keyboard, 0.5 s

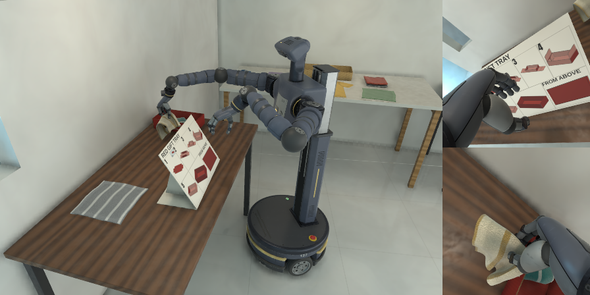R -337 772 1714, 27 96 -8, -92 28 27, 10, tips 16 37 123, 21 62 125, 4 62 125, -13 58 122, -28 59 109. L -12 648 1278, -10 99 0, 99 10 -1, 52, tips 15 -13 124, 21 -80 125, 4 -80 126, -13 -81 122, -27 -83 110. Base. Camera 1703, -1 50 87, 100 1 0

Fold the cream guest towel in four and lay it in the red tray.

R> d6 f34 s5 x10 thumb -1 1 0 index 0 -1 1 ring 0 -1 0
